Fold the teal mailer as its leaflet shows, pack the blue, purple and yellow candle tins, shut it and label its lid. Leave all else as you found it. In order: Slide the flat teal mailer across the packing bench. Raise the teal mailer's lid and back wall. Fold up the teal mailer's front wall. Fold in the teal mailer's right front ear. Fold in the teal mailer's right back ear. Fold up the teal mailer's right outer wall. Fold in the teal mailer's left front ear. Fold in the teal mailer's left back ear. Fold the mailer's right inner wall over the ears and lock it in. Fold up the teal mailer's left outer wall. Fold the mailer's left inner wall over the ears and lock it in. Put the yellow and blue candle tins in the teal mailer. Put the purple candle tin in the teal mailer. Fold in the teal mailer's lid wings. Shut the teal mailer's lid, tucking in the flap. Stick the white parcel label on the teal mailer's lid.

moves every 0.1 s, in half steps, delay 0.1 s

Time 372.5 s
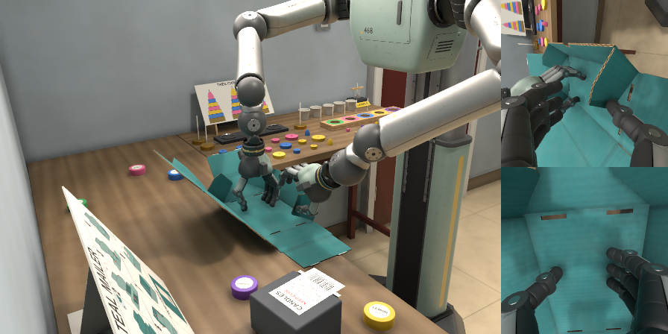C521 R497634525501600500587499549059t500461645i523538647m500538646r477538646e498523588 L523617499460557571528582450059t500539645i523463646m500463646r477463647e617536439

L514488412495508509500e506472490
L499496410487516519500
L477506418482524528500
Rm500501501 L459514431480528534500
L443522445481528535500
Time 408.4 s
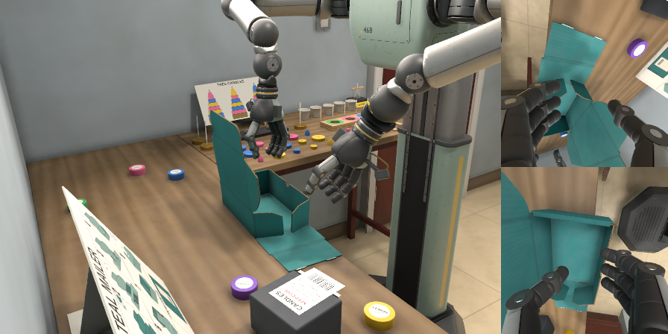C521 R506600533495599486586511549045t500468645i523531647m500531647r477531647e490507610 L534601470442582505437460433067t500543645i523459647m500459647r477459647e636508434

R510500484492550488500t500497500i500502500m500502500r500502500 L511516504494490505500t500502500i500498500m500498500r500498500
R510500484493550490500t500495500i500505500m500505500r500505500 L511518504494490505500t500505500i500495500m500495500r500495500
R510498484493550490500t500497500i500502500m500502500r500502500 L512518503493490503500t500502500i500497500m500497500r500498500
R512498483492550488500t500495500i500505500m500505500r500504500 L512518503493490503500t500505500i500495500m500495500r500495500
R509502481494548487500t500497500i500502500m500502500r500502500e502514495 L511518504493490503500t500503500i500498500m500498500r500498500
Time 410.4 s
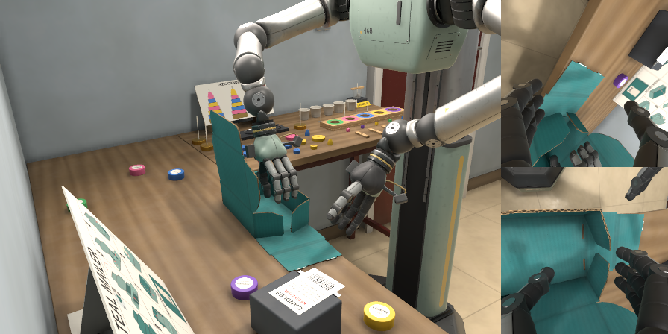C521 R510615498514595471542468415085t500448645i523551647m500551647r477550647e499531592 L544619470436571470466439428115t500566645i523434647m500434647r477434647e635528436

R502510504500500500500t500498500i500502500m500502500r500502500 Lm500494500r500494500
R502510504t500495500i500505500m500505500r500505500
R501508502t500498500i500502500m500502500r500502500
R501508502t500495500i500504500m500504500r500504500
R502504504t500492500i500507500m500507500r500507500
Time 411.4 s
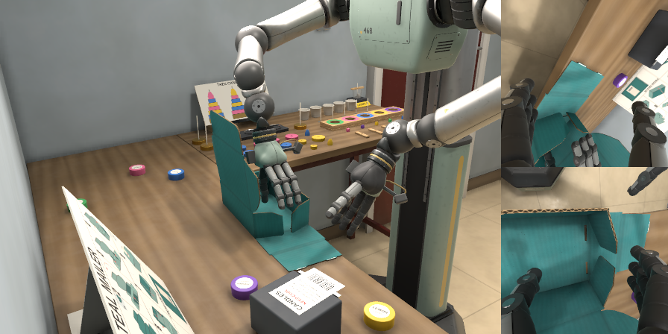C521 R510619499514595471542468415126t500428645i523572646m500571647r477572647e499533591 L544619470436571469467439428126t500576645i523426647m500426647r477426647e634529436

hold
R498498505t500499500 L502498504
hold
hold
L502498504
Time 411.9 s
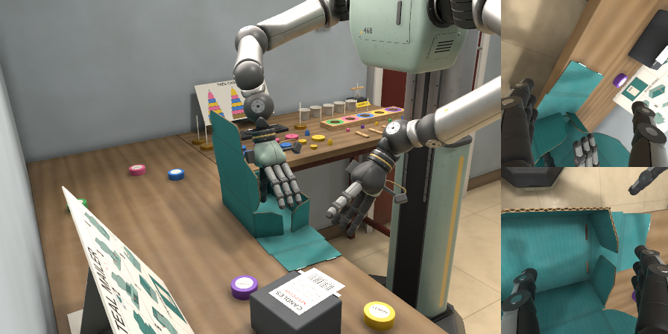C521 R510619499514595471542468415126t500424645i523574647m500574647r477574647e499533592 L544619470436571469467439428126t500576645i523426647m500426647r477426647e634529436

hold
R504498503 L504498505
R518496500 L510498506
R534496497500502500500 L518498509e512508503
R552496493500504500500 L521498512e518514505
R563494493500504500500 L520500510
R565494494498504501500 L512500507
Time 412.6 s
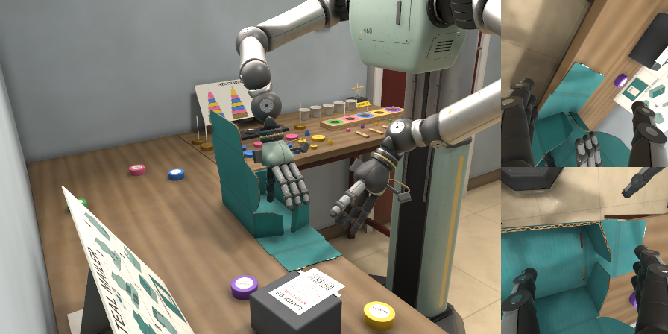C521 R518619498514595471540468414126t500424645i523574647m500574647r477574647e501535590 L547619472436571469467439428126t500576645i523426647m500426647r477426647e638531437

R558494497
R544496504499502498500
R533498509 L502498504
R528500513
R527498514
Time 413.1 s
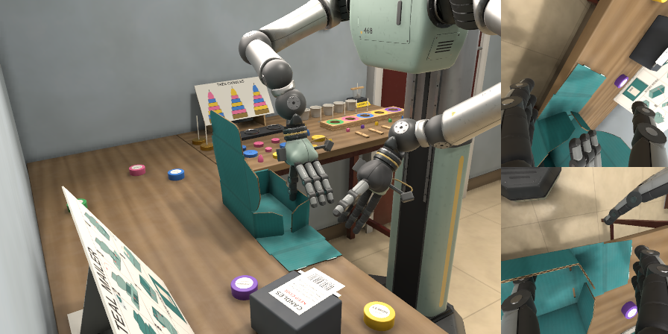C521 R530618497513594470538467414126t500424645i523574647m500574647r477574647e502538589 L548619472436571469467439428126t500576645i523426647m500426647r477426647e638531437

R522498514
R518498509
hold
R500500504
R485500505
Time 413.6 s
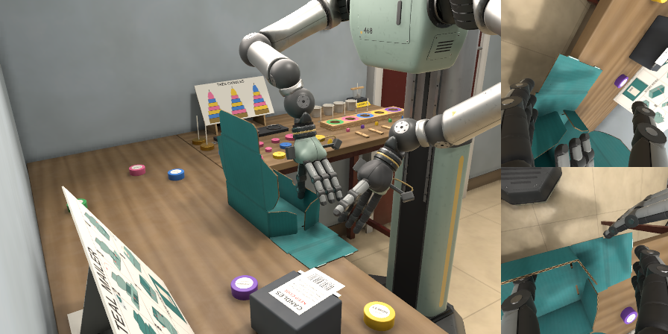C521 R534618499513594470539467414126t500424645i523574647m500574647r477574647e502539590 L548619472436571469467439428126t500576645i523426647m500426647r477426647e638531437

R469500506
R453500504e491486509
R445500506
R441500506
R443502505
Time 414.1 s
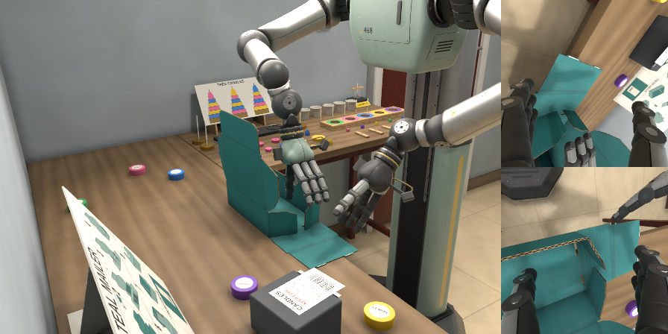C521 R524618500514594470538467414126t500424645i523574647m500574647r477574647e500536593 L548619472436571469467439428126t500576645i523426647m500426647r477426647e638531437

R453500504
R467500505
R484498503
hold
hold
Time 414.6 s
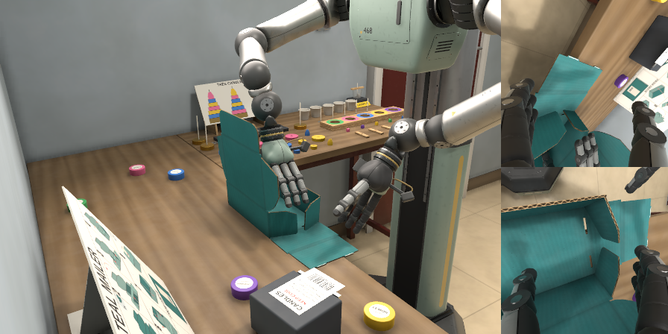C521 R514619500514594470538467414126t500424645i523574647m500574647r477574647e499535594 L548619472436571469467439428126t500576645i523426647m500426647r477426647e638531437

hold
R505508502500498500500 L504514505500498500500
R510520502500494500500 L510532506500496500500
R514530502500490500500 L515548508500496500500
R516534501498488501500 L517556512500496500500e488550517
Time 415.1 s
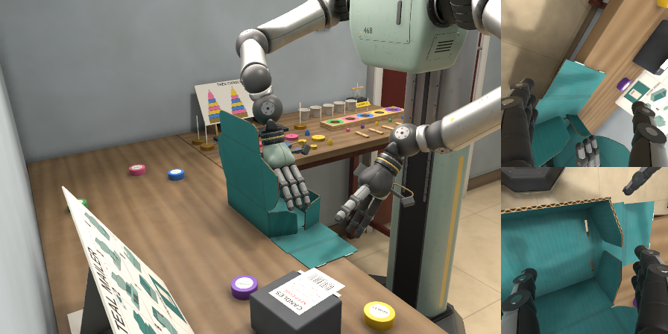C521 R516623500515594471542467415126t500424645i523574647m500574647r477574647e500537593 L549625472437571468468439428126t500576645i523426647m500426647r477426647e635535438

R512532503498492501500 L516552510500496500500e491550519
R506526504497496499500 L512540507500496500500
R502516504 L507518506
R500512504497500499500 L504506505
hold
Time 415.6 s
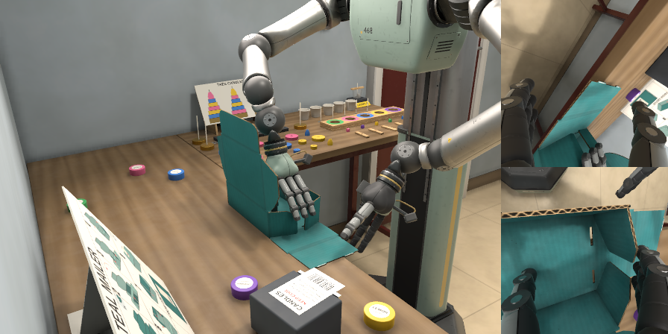C521 R518628500516594470545466418126t500424645i523574647m500574647r477574647e501539592 L552634474438571467470439427126t500576645i523426647m500426647r477426647e634542441

hold
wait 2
Rt500501500
L499498503
hold
L498498501
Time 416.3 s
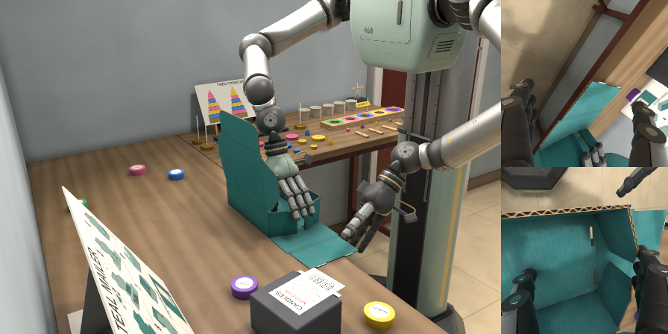C521 R518628500515594471545467417126t500424645i523574647m500574647r477574647e502539592 L552634474438571467470439427126t500576645i523426647m500426647r477426647e634542441

hold
hold
hold
R500514504496498497500
R500518504
R499522507497500499500t500502501i500499500m500499500r500499500
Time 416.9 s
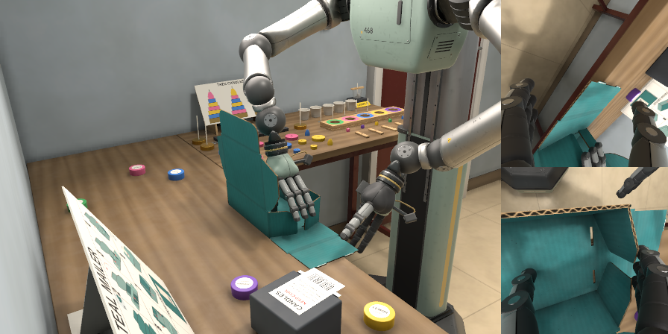C521 R518628500515595471546468417126t500424645i523574647m500574647r477574647e502539591 L552634474438571467470439427126t500576645i523426647m500426647r477426647e634542441

R499524507t500503501i500498500m500498500r500498500 L499498503
R498524510496500497500t500503501i500499500m500499500r500499500
R496524511t500510503i500496501m500496501r500496501 L494498501
R496524511t500520506i500491503m500491503r500491503 L484498494
R496524511493498494500t500531506i500485504m500485504r500485504 L474498488
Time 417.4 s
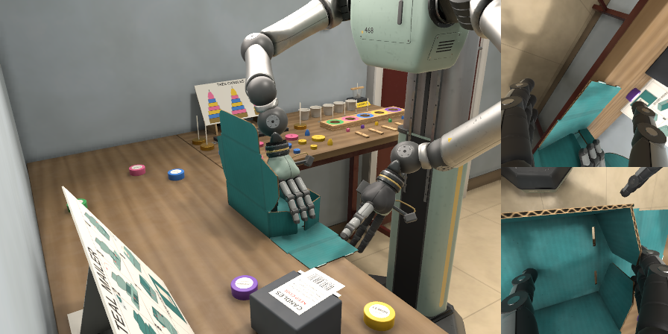C521 R517629500513596475546471416126t500426645i523572647m500572647r477572647e503539589 L551634473438571467470439427126t500576645i523426647m500426647r477426647e634542441

R498524510t500532506i500486504m500486504r500486504 L467500482
R500524504t500530504i500489502m500490502r500489502 L465500481
R503524501t500527502i500493500m500494500r500493500 L471500485500500500500
Rt500526501i500495500m500496500r500495500 L479500488
R505524497485498492500t500525499i500495499m500496499r500495499 L488498493r500501500
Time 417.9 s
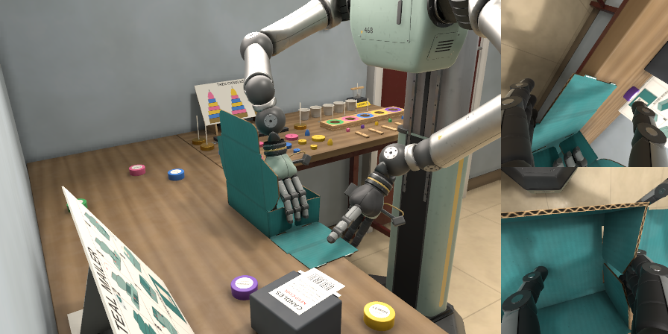C521 R516629503512597477546474415097t500440649i523556651m500555651r477556651e502538589 L544634470438571466470439427126t500576645i523426647m500426647r477425647e632541440

R507524501t500522498i500493499m500494499r500493499 Li500500499
R507522506488500493500t500517497i500493498m500493498r500493498
R505518506t500509497i500495498m500496497r500495498
R506516504490500494500t500500498i500498498r500498498 Lr500502501
R506512504t500502498i500489497m500491497r500489497
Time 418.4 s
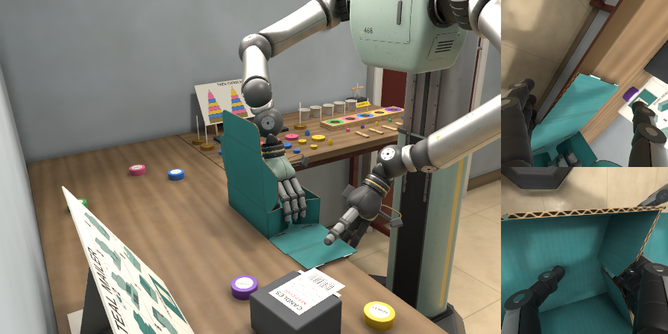C521 R515631503514595473546469417063t500465646i523547648m500545648r477547648e501540593 L542634468438571467470439427126t500576645i523426646m500426647r477425646e632540440

Ri500491498r500491498
Ri500492499r500492499
Ri500494500m500495500r500494500
Lr500503501
hold
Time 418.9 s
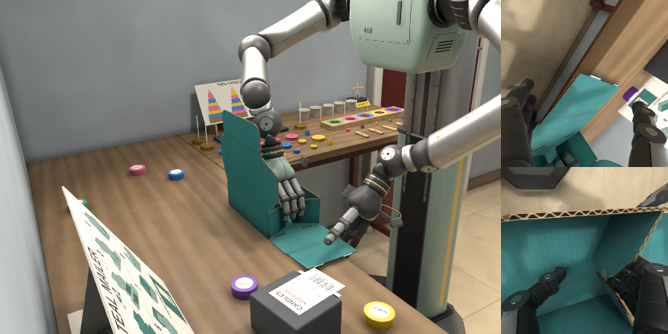C521 R515631503515594471546467417052t500466644i523538647m500536646r477537647e501541594 L542634468438571467470439427126t500576645i523426646m500426647r477425646e632540440

Rt500499501 L499496503
L498490501
L496484500
Rr500499500 L496478500
L496474500
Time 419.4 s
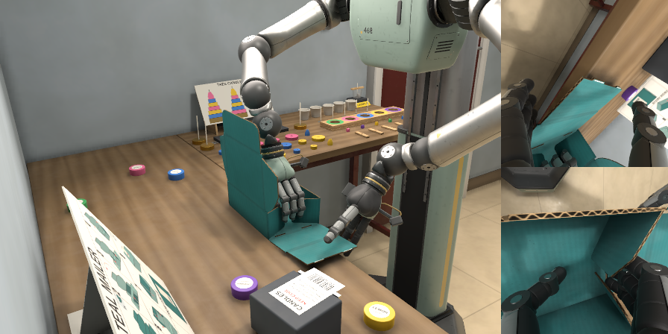C521 R515631503516594471546467417051t500466644i523536647m500534646r477536647e501541595 L542632468438571467469439427126t500576645i523426646m500426647r477426646e633539439

Rt500498501 L496474500
L497474499
L498474501
L499474503
L498472505r500504502
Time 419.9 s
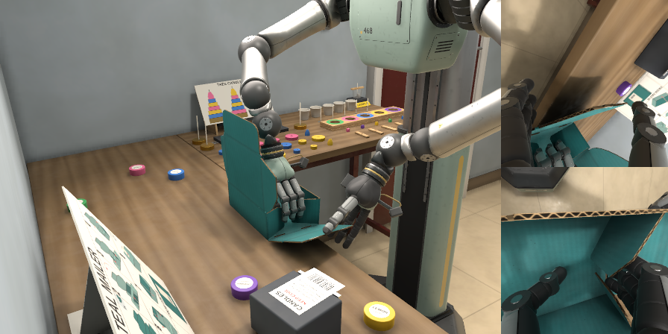C521 R515631503516594471546467417050t500467644i523536647m500534646r477536647e501541595 L541626468438571467469439427126t500576645i523426646m500426647r477425646e634537439

L496472506
L494472507r500505502
L494474510501500502500r500506503
L491476513501502502500r500507503
L490478511500504500500
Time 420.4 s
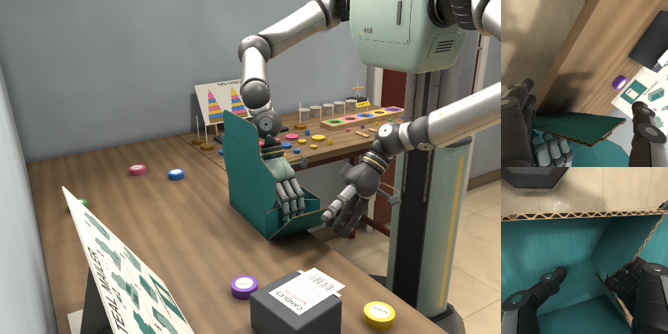C521 R515631503516594470546466417050t500467644i523536647m500534646r477536647e501541595 L540620470437571467469439427126t500576645i523426646m500426647r477424646e635534438

L492482511500506500500r500507502
L493486508
hold
hold
hold
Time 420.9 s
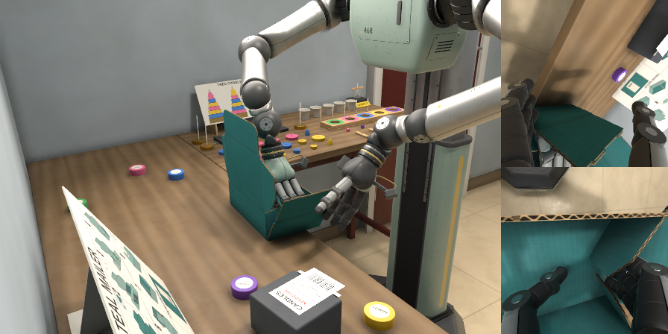C521 R515631503516594470545466418049t500468644i523536647m500534646r477536647e501541595 L538617472436571469466438429126t500576645i523426646m500426647r477427647e636533437

R501506502494502496500t500495501i500501500m500502500r500501500
R499502498488504493500t500496501i500499500m500501500r500499500 L499496503500502500500i500501501r500503501
R495498494481506489500t500493501i500502500m500504500r500502500 L493494503500508500500t500499500m500501500r500502501e494488496
R492494493476508487500t500496501i500501500m500501500r500501500 L486494507499516498500t500498500i500503500r500502500e494486496
R490490498471506485500t500492501i500504500m500504500r500504500 L479492508498522496500t500498501i500501500r500500499
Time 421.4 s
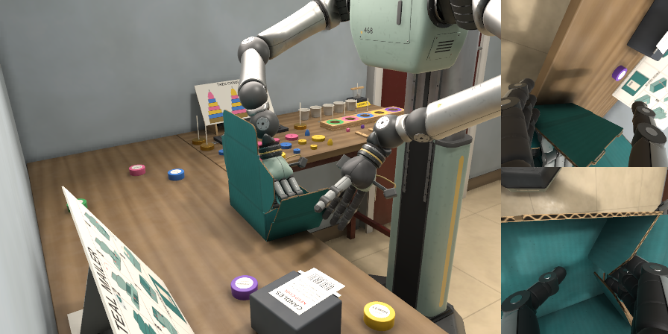C521 R514630501519590462541457419054t500465644i523537647m500537646r477537647e500544602 L537616472435570472463438431126t500575645i523427647m500427647r477429647e635531437

R494490505469504486500t500495501i500501500m500501500r500501500 L479490508498526496500t500492503i500504501m500503501r500503501
R494490511473502489500t500492501i500504500m500504500r500504500e497518559 L480488509497526495500t500482505i500508503m500509503r500508503
R498494514477500489500i500502500m500501500r500502500 L481490511497526495500t500480505i500510503m500510503r500510503
R497496512485500492500t500491500i500505499m500504500r500505499 L480492514496524495500t500476504i500512503m500512503r500513503
R499502512490500494500t500493500i500503499m500502500 L483494517495522494500t500483502
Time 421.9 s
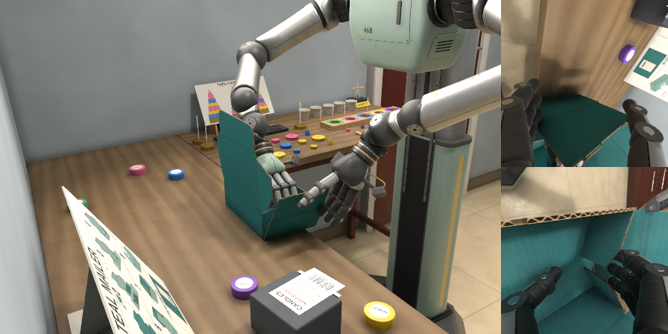C521 R513628502527577443534436430063t500459645i523541647m500539646r477541647e499548615 L531614474433573485445438444105t500558650i523436650m500436650r477436649e634528436

R500504509491500495500t500489499i500506499m500505500r500506499 L483494519494522492500t500487500i500506501m500506501r500508501
R499508512492500497500t500491500i500503500m500502500r500503500 L483496519494522492500t500493499i500504500m500504500r500506500
R499510512494500496500t500487499i500505500m500505500r500503500 L485496520495522494500t500493497i500505499m500505499r500507499
R499512512t500488500i500501501m500502500r500499501 L487498519496524495500t500495497i500506499m500506499r500507500
R499512512t500483499i500504500m500505500r500502500 L487498519496526495500t500493496i500507498m500507498r500508499
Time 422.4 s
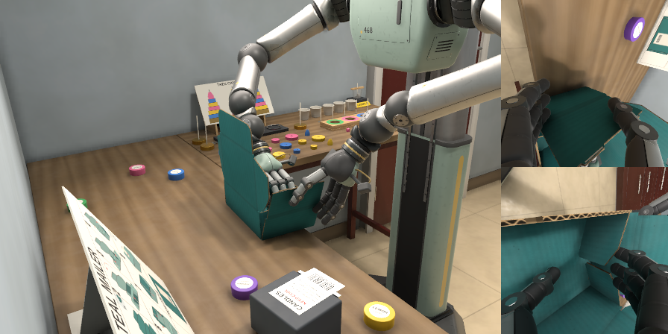C521 R512627503529573438532431435069t500458644i523548646m500545646r477547646e500549619 L527613479435576495431439460077t500541650i523447650m500446650r477446649e629526436

R499514512499500498500t500484500i500500501m500501500r500498500 L489498519496526497500t500498497m500505498r500506499
R500516513t500479499i500502500m500503500r500502500 L491500519496524497500t500522496i500491497m500492497r500493497
R498518514t500480500i500498500m500499500r500499500 L493500519496524497500t500521497i500491498m500492498r500492497
R499520516t500478499m500501500r500500501 L492500517496524497500t500518497r500491497
R497522517t500487501i500501500m500498500r500498500 L493500514497524499500i500500499m500500499r500498499
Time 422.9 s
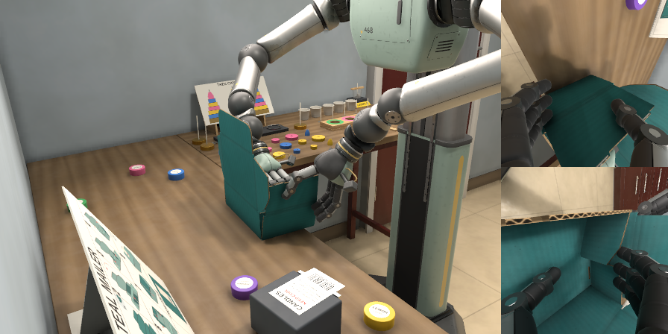C521 R512628504530572437531430436070t500459644i523550647m500547647r477547646e500550620 L525613483438578507422440481090t500553646i523445647m500445647r477444647e626525436

R497522517t500494501i500498500m500497500r500497500 L495500513498522501500t500506498i500501499m500501499r500501500e493494499
R497522517t500506500i500491500m500491500r500491500 L497500512498522501500t500503499i500502500m500502500r500504501e495492498
R498520514t500513498i500485500m500487499r500487499 L496498511498522501500i500501500m500501500e495492498
R499516512t500505500i500489500m500492500r500492500 L498500510499520503500t500497500i500502500m500502500
R502510508t500507499i500485499m500487499r500487499 L501500511497520504500t500496501i500501500m500501500r500501500
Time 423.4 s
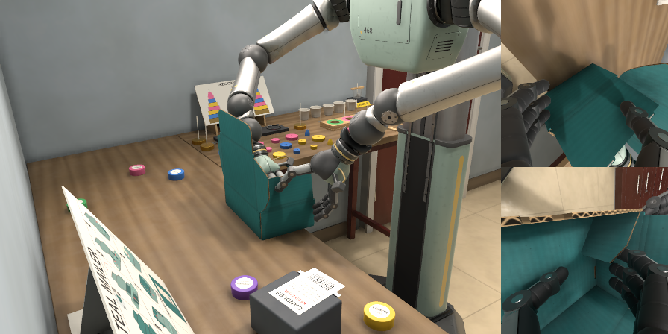C521 R510631506530572438531431435046t500473642i523542647m500537646r477537646e500551621 L523614486440578518421439498095t500559644i523446647m500446647r477445647e625524435

R503506507t500502500 L501498511497520504500t500490501i500504500m500504500r500504500
R502506508t500498501i500493499m500495499r500495499 L499498512498520501500t500481501i500509501m500508501r500509501
R499506507t500493502i500497500m500501500r500501500 L498500510495520498500t500479500i500510500m500510500r500510500
R499506507t500487503i500501501m500506501r500505501 L498502510492520497500t500475498i500513500m500513500r500513500
R500508509497500499500t500489503i500498501m500502501r500502501 L499502512491518495500t500483497m500510499
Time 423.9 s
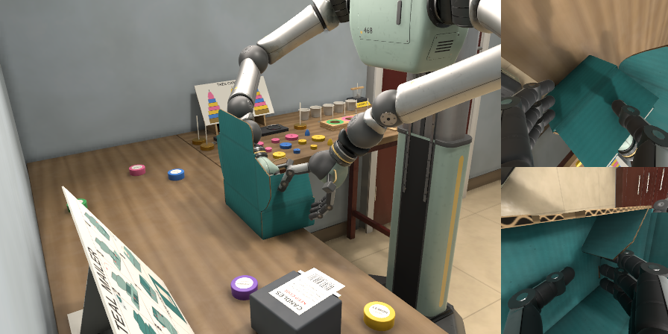C521 R510631507530572437531431435034t500478642i523532646m500529646r477529646e500551622 L523614488443578526423438514068t500541645i523455647m500455647r477454647e623523435

R498512510t500487504m500501501r500501501 L499504512490518494500t500513500i500495500m500495500r500496500
R497514512497500499500t500491503i500499500m500499500r500499500 L497504512490518494500t500512501i500501500m500501500r500501500
R497516512497500499500t500494503i500499500 L496502515490518494500t500518501i500498500m500497500r500498500
R497516512496500497500t500498502i500497500m500498500r500497500 L493502514490518494500i500502499m500502499r500502499
R499516512t500504500i500493499m500494499r500494499 L495502513489518494500t500512500i500498500m500498500r500498500
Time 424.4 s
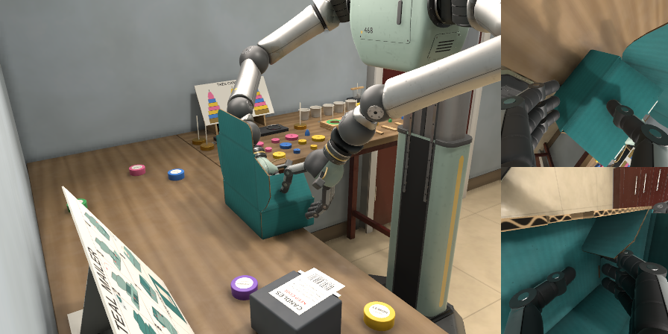C521 R510632508530570435531429437032t500481642i523532647m500531646r477531646e501552624 L523615491451583528423444532067t500543645i523459647m500458647r477458647e616522436

R498516510496500497500t500509497i500489497m500490498r500490498 L497502512487518495500t500507500i500499500m500499500r500500499
R500512509t500512495i500487497m500489497r500489497 L499502512486518493500t500504500m500499500
R502508508497500499500t500513495i500486497m500487497r500487497 L500502509483518492500t500501500i500502500m500502500r500502500
R502510508496500497500i500489498m500490498r500490498 L500504509481516493500t500494500i500503500m500503500r500502500
R501510506494500496500t500508498i500491499m500492499r500492499 L501504511481516493500t500493500i500504500m500504500r500504500
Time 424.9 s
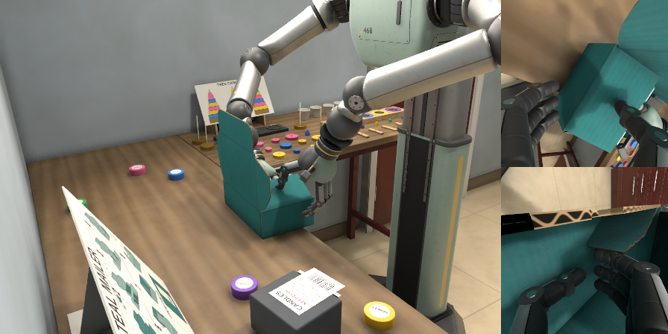C521 R509634510531569434530427438002t500496636i523517644m500517643r477516643e501553625 L523616493460588525427453551075t500551645i523459647m500459647r477459646e607520438

R503510505t500504501m500494500r500494500 L501504511481518493500t500493500
R503512505494500496500t500500503i500498501m500497501r500498501 L500504509481518493500t500493500i500504500m500504500r500504500e453484513
R502512504494500496500t500496504 L499506507482520495500i500504500m500504500r500504500
R503514505493500494500t500484508i500506503m500504502r500506503 L500506504483522497500t500493500i500505500m500505500r500504500
R503516505491500495500t500485507i500502503m500500502r500502503 L500506504484526499500r500504500
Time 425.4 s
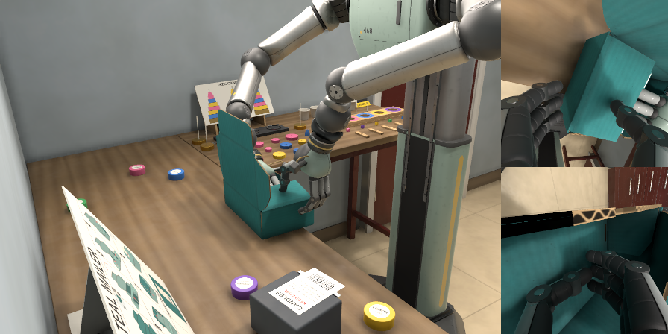C521 R508634511532567432529425440000t500500638i523511644m500514645r477510644e502553627 L523617495467593516435465567063t500544645i523463647m500463647r477463646e599517440

R501520506491500495500t500491505i500503502m500502501r500503502 L500506504485528501500t500494500i500504500m500504500r500504500
R500524509t500501500i500498499m500497499r500497499 L500508504485530501500i500504500m500504500r500504500
R500524509493500494500t500507496i500494497m500493497r500493497 L502512504484530499500t500493500i500504500m500504500r500504500
Rt500504497i500495498m500493498r500494498 L502514504486526498500t500495500
Rt500497500i500498500m500496499r500497500 L499508503489520501500t500495500
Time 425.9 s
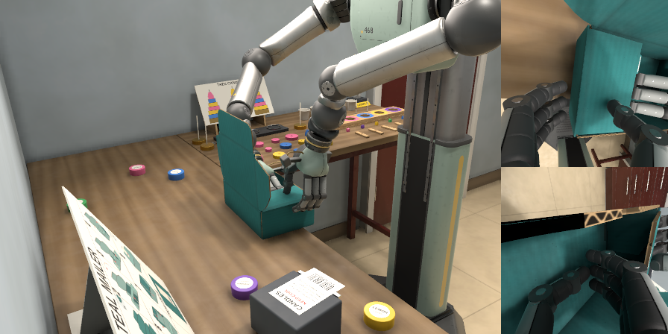C521 R508634512532564430528423442000t500499641i523510645m500514645r477511645e502554628 L523618495470595511455475586053t500539645i523469647m500469647r477469646e593515443

Rt500493502i500502501m500497500r500501501 Lt500495500
Rt500491503i500503502 Lt500495500
Rt500486505i500503502m500497501r500503502 Lt500495500
Rt500484506 Li500503499m500503499r500502500
Rt500483505 Lt500490498i500506499m500506499r500506499
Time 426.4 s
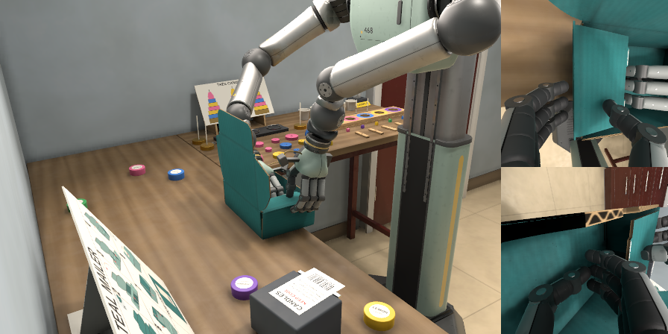C521 R508634511532564430528423442000t500498641i523510646m500513647r477510645e502554628 L523619496470595510462479590046t500534645i523470647m500470647r477470646e592515443

Rt500483504 Lt500486497i500508499m500508499r500508499
R501524506496498495500t500483503 Lt500498500i500498500m500498500r500498500
Rt500483503 Lm500496501r500496501
R502526508t500482504 Lt500502501i500495500m500495501
R498500501500500500500t500481504 L498500501500500500500t500502501i500498500
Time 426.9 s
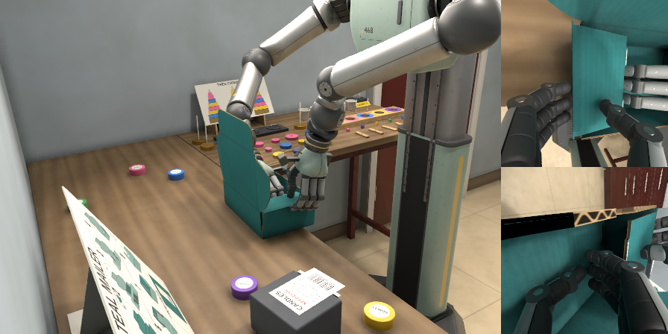C521 R508634511532564430528423443001t500493644i523509646m500511647r477511647e502554627 L523619496470595510462479590040t500530644i523472646m500472646r477472646e592515443

Rt500480504i500504502 Lt500502501m500499500
hold
R501506502t500483504i500505502 Lt500502501
Rt500483504i500505501
Rt500483504i500505501
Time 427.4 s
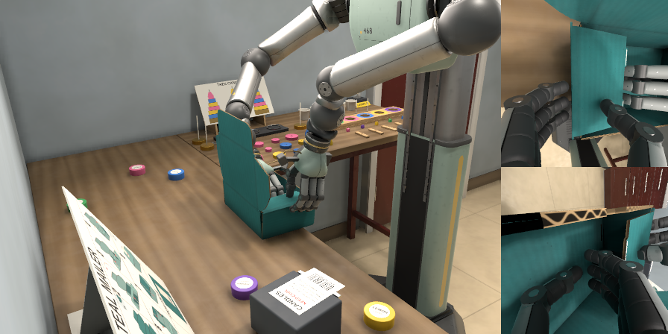C521 R508633511532564430528423443006t500488644i523509647m500511647r477511647e502554628 L522618496470595510463479590042t500531645i523471646m500471647r477472647e592515443

R501518506499500498500 L501506502
R502534510498502496500i500505501 L503508501496500497500
R503542512498502496500t500483505 L503508501
L503510501
R503542512
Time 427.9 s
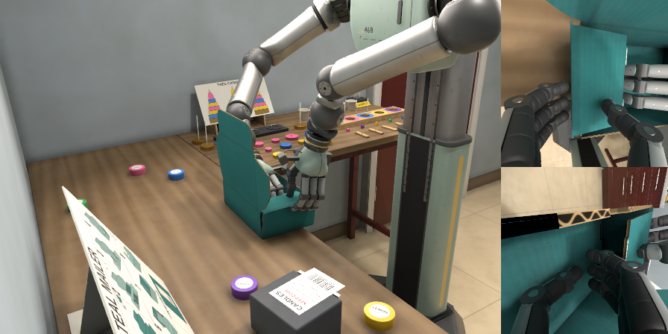C521 R508633511532563429528422444005t500488644i523511647m500511647r477511647e502554628 L523618496471595509462480590043t500532645i523471646m500471647r477472647e591515444

Rt500480506
L500506500t500499500
Rt500478506
Rt500476506i500501500
Rt500475506
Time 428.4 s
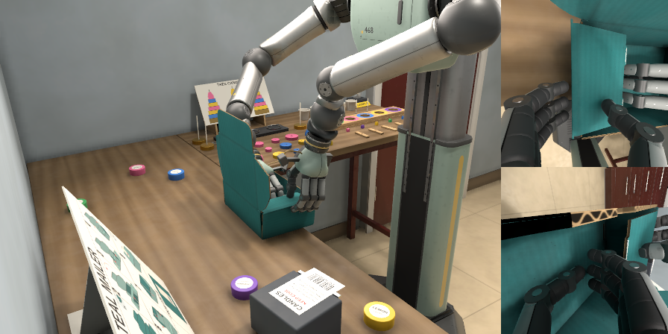C521 R508634511532564430529423443002t500492644i523513647m500511647r477511647e502554628 L523619496471595509462480590044t500532645i523471646m500471647r477472647e591515444

Rt500474506i500500499 L497508499496498497500t500498500
Rt500473506i500499500 L492516502493498494500
R506536508t500472506 L484524503489496494500m500501500r500501500
R506532508497500493500 L478532504483494492500t500495499i500502500m500503500r500503500
R504522509t500471506i500503501 L478538501481494491500t500489498i500505500m500506499r500506499
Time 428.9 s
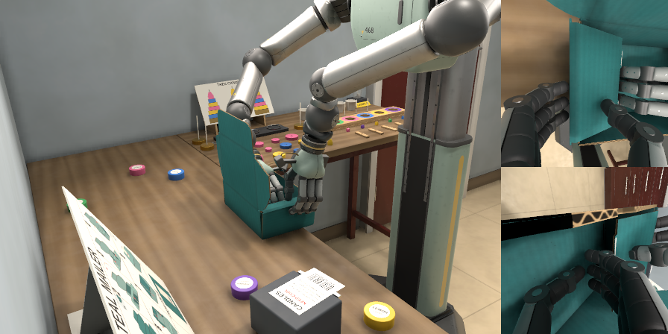C521 R508633511532564430528423443002t500491644i523510646m500511647r477511647e502554627 L520623497474597502460487591041t500531645i523471646m500472647r477472647e583517448

R499506512 L486536498481494491500t500495499i500502500m500503499r500502499
R492490517498500496500t500471505i500501500 L496530495483494492500t500496499i500503499m500503499r500503499
R486476522501500502500i500499500 L503524496486496493500t500497500i500503500m500502500r500502500
R487464528510498511500 L504518498489498494500t500497500i500502500m500502500r500502500
R492456530517496518500t500486502 L504514498491498495500t500497500r500502500
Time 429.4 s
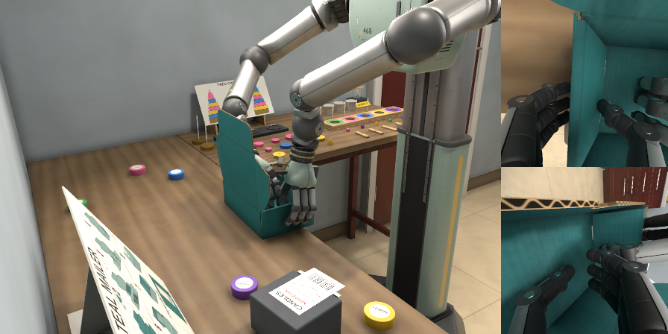C521 R505628515531566432530425441023t500470648i523511647m500511647r477511647e500551632 L518630495481597488456503590031t500525644i523476646m500476646r477477646e573520457

R497466517513496514500t500502500 L504508498495498498500t500497500i500501500m500502500r500502500
Rt500518498 Lt500497500i500502500
Rt500520497 Lt500496500m500503500r500503500
Rt500516497 Lt500495499i500503500m500503500r500503500
Lt500494499i500503500m500504500r500504500
